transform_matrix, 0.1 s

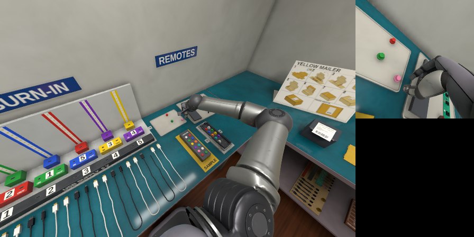R 511 -391 64, -1 0 -100, 96 -29 -1, 7, tips 13 25 105, 13 53 106, 5 36 62, -8 34 55. Base. Head -36 47. Camera 115 -49 591, 55 -40 -73, -59 -81 0
matrix: 0.289 0.957 -0.008 0.511 0.957 -0.289 0.002 -0.391 0.000 -0.009 -1.000 0.064; gripper: 0.007; thumb: 0.013 0.025 0.105; index: 0.013 0.053 0.106; middle: 0.005 0.036 0.062; ring: -0.008 0.034 0.055
base: 0.000 0.000 0.000
head: -0.630 0.817

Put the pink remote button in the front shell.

matrix: 0.299 0.954 -0.003 0.530 0.954 -0.299 0.001 -0.387 0.000 -0.003 -1.000 0.049; index: 0.013 0.054 0.106; middle: 0.005 0.037 0.063
